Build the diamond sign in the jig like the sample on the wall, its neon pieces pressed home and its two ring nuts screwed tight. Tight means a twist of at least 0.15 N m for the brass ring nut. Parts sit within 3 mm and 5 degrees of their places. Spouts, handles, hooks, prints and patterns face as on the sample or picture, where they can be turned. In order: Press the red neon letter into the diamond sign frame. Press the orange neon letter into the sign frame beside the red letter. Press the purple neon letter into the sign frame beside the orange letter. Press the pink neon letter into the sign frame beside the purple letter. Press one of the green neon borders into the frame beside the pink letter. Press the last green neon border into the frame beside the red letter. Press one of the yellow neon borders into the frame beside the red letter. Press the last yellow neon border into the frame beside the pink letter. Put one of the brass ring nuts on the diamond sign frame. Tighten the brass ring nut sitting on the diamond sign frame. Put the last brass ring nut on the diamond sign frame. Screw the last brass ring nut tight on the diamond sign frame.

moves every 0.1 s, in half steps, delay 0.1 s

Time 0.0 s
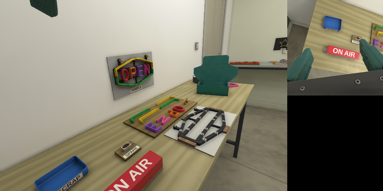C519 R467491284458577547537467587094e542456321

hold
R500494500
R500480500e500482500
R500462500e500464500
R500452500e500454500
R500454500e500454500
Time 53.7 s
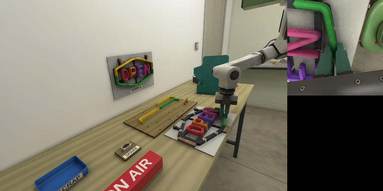C519 R600597411499600500590501456011e677515431

hold
R500514500
R500506500
R500498500
R500494500
R500492500
hold
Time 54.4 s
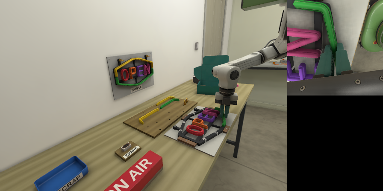C519 R600596411500600500590500456011e677515431

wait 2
R500506500
R500514500
R500506500
R501500502500500500510
R501500502500500500508
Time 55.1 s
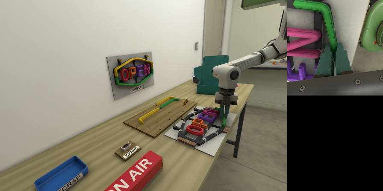C519 R599597411500600500590500456011e677515431

hold
hold
R500498500
R500492500
R500480500
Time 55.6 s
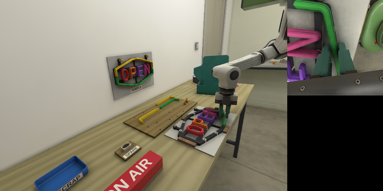C519 R600597411500600500590500456019e677515431

R498462501
R493448505
R477454520500502500500
R459468543500506500511
R436484566500510500500
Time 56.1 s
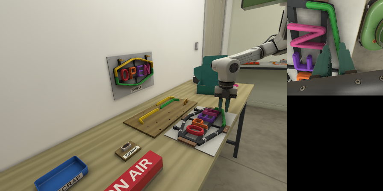C519 R598588412500600500590500456019e676510434

R418494582500512500500
R408500592500512500500
R405500596500512500500
R405500596500512500500
R405500596501512502500
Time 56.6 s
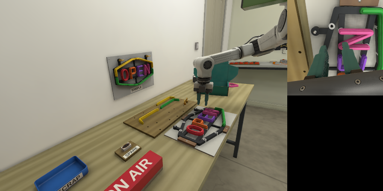C519 R576585434500600500584500446030e657511444

R407500597503512501500
R407500597503514501500
R405500596501514502500
R407500595501512502500
R416502586503510501500
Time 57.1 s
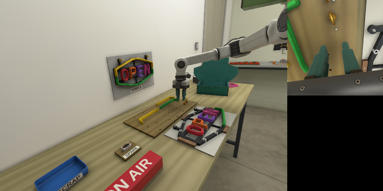C519 R551585459500600500577499437030e632511450

R430506574503510501500
R454516550
R478528527
R492528510503502501500
R499520503
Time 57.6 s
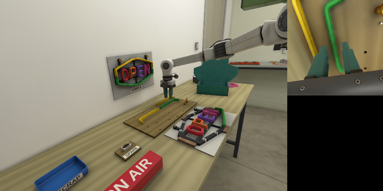C519 R536588475500600500573500432030e613513450

R500510500
hold
hold
hold
R500506500
R500516500
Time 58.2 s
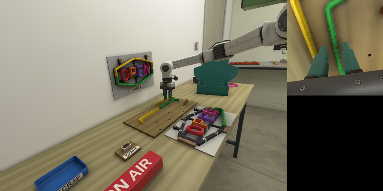C519 R535591476500600501573500431030e612514450

R500524500497498499500
R500526500
R500522500500500500500
R502518499500500500470
R502510499
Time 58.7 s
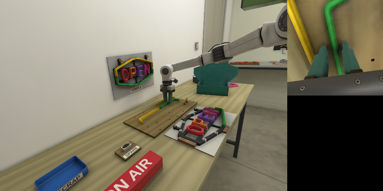C519 R535597476500600500573499432030e610517449

R500504500
hold
R500500500
hold
hold
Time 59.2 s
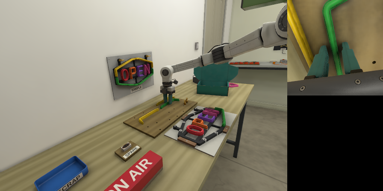C519 R535598476500600499573499432026e610518448

hold
hold
hold
R500492500
R500482500
